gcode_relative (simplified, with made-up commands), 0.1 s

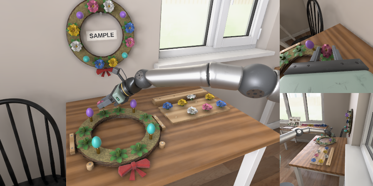R 935 144 78, 78 26 -57, 33 -94 2, 39. Base. Camera 483 645 454, 42 -79 -45, -88 -47 0

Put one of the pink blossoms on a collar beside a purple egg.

G91 G1 X0.0 Y0.0 Z0.0 A0.0 B0.0 C0.0 S38.2
